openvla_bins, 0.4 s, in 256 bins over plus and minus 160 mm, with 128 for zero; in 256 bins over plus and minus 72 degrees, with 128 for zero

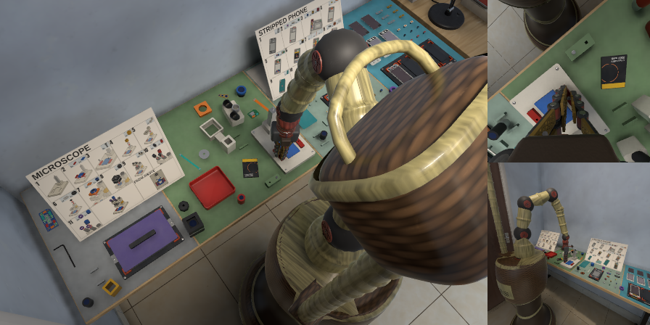R 134 -36 1422, -3 46 89, -100 0 -4, 7. Base. Camera 2092, 3 -46 -89

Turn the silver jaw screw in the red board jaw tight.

125 128 128 127 152 173 0 128 128 128
